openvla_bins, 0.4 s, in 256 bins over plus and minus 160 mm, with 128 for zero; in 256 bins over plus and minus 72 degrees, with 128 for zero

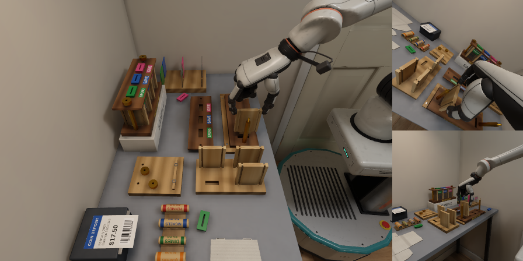R 169 -67 691, 3 68 73, -100 2 2, 49, tips 21 18 177, 20 112 177, 9 63 89, -15 61 80, -31 59 73. Base. Camera 620, -3 -68 -73

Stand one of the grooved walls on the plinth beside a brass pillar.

128 134 135 128 128 128 62 128 128 128 128 128 128 128 128 128 128 128 128 128 128 128 128 128 128
